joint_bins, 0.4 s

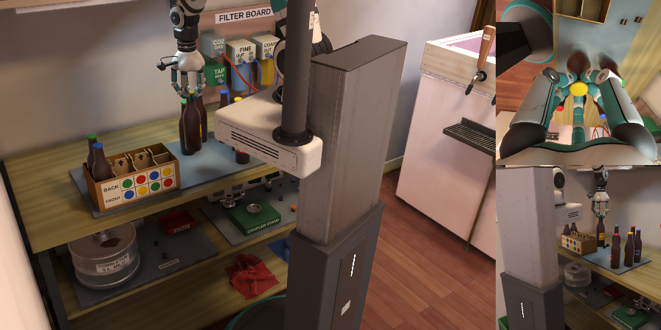R joints 0 20 121 0 39 60, 502 -1 302, 0 0 -100, 50 -87 0, 21, tips 0 -18 146, 18 -5 147, 11 15 146, -11 15 147, -17 -5 147. Torso joints 862. Base. Camera -579 899 888, 57 -63 -52, -73 -68 1

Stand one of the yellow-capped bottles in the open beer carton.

94 115 115 128 153 162 10 128 128 128 128 128 128 128 128 128 128 128 128 128 128 128 128 128 128 128
